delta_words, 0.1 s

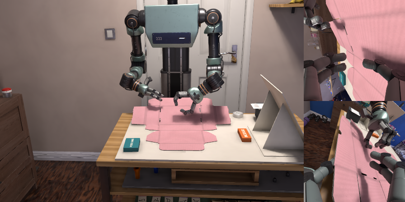R 40 491 1498, 85 39 -36, -14 -48 -86, 65, tips 0 -42 141, 12 41 142, -12 40 142. L 118 506 1387, -80 60 2, 60 80 -3, 31, tips 0 24 130, 12 -23 131, -12 -23 131. Base. Camera 592, -1 32 95, 100 3 0

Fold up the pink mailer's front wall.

R down 20 away 3 tipaway 1 tipleft 1 open 1t500500500i500500500m500500500 L left 1 down 26 away 9 tipnear 1 close 1t500500500i500500500m500500500 B500500500
